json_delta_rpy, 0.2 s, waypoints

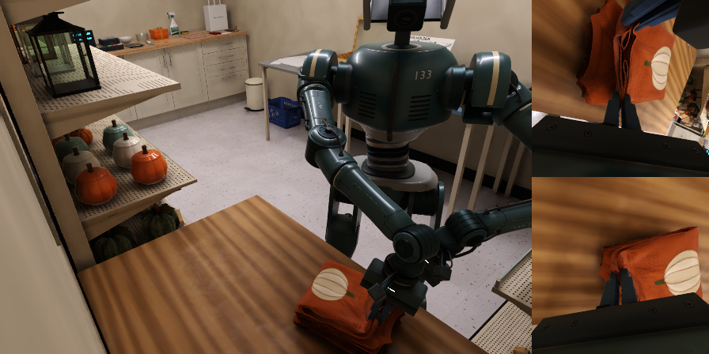R 539 34 908, 2 -24 -97, -23 -95 23, 6. L 423 51 904, 15 -62 -77, -20 -78 59, 6. Base. Camera 1103 41 1551, -80 -34 -49, -36 93 -6

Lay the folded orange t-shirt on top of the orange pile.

{"right": {"position": {"x": 1.3, "y": 6.2, "z": -7.0}, "rotation": {"roll": 1.2, "pitch": -0.9, "yaw": 0.3}, "grip": 0.00}, "left": {"position": {"x": 0.3, "y": 4.9, "z": -6.4}, "rotation": {"roll": 0.2, "pitch": 0.1, "yaw": 0.0}, "grip": 0.00}, "base": {"forward": -0.4, "left": 0.3, "turn_left": 0.0}}
